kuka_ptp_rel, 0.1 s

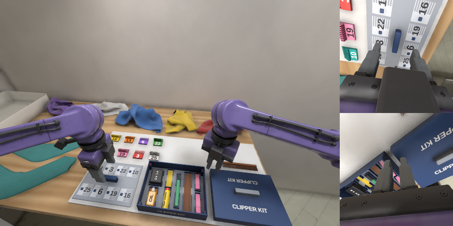R joints 106 54 87 117 -36 -114 -42, 425 -172 81, -5 4 -100, -60 -80 -1, 17. L joints 124 53 66 117 -38 -103 -10, 438 188 80, 0 0 -100, -98 19 0, 60. Torso joints 550. Base. Camera 137 -6 522, 80 -5 -59, -6 -100 0

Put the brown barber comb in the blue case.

R: PTP_REL {A1 -0.01, A2 3.04, A3 -0.68, A4 -0.88, A5 -0.51, A6 0.94, A7 4.90}
L: PTP_REL {A1 -0.03, A2 0.01, A3 -0.01, A4 0.02, A5 -0.05, A6 0.04, A7 0.00}
